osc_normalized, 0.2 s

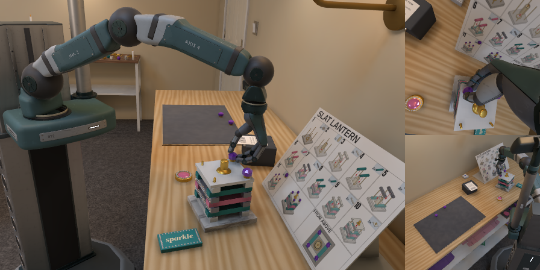R 570 328 157, -49 -35 -80, 65 46 -61, 16, tips 15 32 125, 21 62 125, 4 63 125. Base. Camera 1082 -292 545, -67 63 -39, 67 74 5

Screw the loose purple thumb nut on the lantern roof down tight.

[0.007, -0.008, -0.002, 0.000, -0.002, -0.363, 0.99, 0.000, 0.000, 0.000, 0.000, 0.000, 0.000, 0.000, 0.000, 0.000, 0.000, 0.000, 0.000]
